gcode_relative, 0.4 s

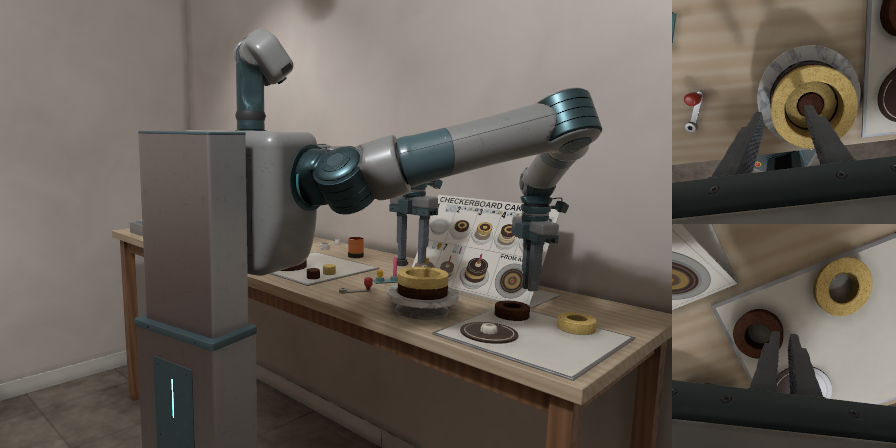R 534 -494 97, 0 0 -100, -65 -76 0, 13. L 470 -194 141, 0 0 -100, -19 -98 0, 56. Base. Camera -853 -869 475, 81 57 -17, 57 -82 1

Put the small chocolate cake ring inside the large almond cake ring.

T1 G91 G1 X8.0 Y32.4 Z-28.7 A-0.1 B0.1 C0.0 S12.6
T2 G91 G1 X32.0 Y85.0 Z-3.3
